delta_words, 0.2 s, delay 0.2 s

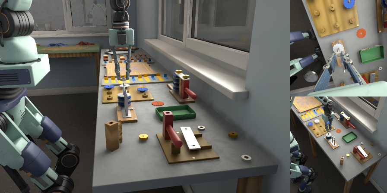R -94 234 964, 1 100 -1, 99 0 16, 23. Base. Camera 384, 0 33 95, 100 1 0

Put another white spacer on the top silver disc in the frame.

R down 5 away 5 tipaway 0 close 5 B500500500
